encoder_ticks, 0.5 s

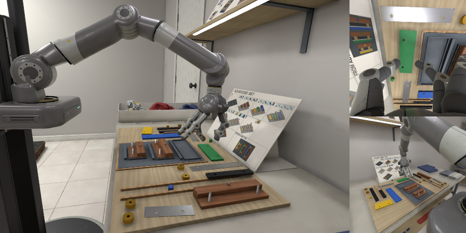R joints -14 53 -33 75 10 72 132, 722 -67 87, -1 0 -100, -100 -7 1, 38, tips 0 -31 175, 30 124 158, 0 30 178, -30 124 158. Torso joints 734. Base. Camera 449 -776 341, 16 96 -23, 99 -16 4
1890,2653,1668,2897,2164,2868,3554,38,0,-31,175,30,124,158,0,30,178,-30,124,158,734,0,0,2048

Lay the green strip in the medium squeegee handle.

1890,2665,1669,2896,2176,2854,3565,38,0,-32,176,30,125,157,0,30,178,-30,125,157,734,0,0,2048
